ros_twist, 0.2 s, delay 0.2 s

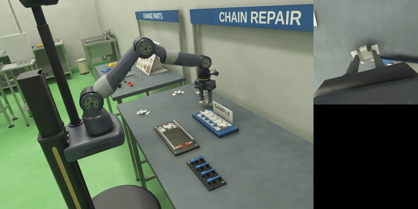R 671 -62 49, 0 -1 -100, 43 -90 0, 41. Base. Camera 58 -1118 614, 26 87 -41, 92 -35 -15

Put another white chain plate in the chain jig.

twist: {linear: {x: -0.229, y: -0.118, z: 0.057}, angular: {x: -0.01, y: -0.01, z: -1.66}}
gripper: {position: 0.031}
cmd_vel: {linear: {x: 0.000, y: 0.000}, angular: {z: 0.00}}
